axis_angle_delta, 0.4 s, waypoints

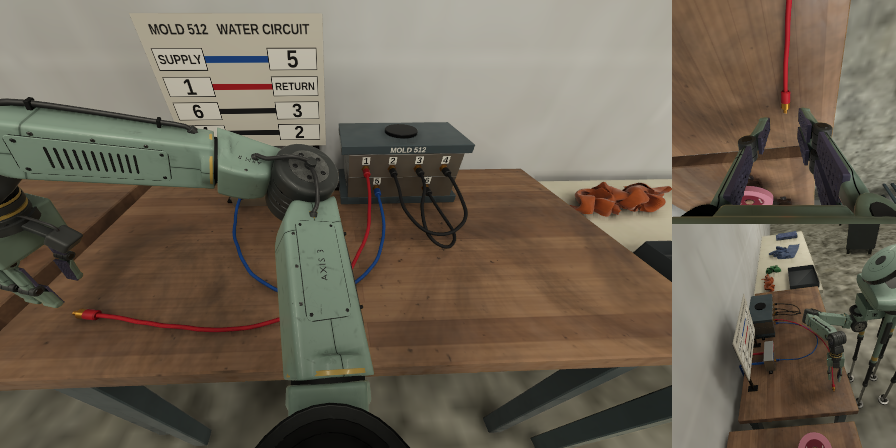R 487 430 101, 4 24 -97, -99 14 0, 36. Base. Head -2 40. Camera 241 -3 417, 76 -3 -64, -4 -100 0

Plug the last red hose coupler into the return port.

position: -0.4 -0.6 -7.9; rotation: -0.06 0.65 0.76 0.6
base: 0.0 0.0 0.0
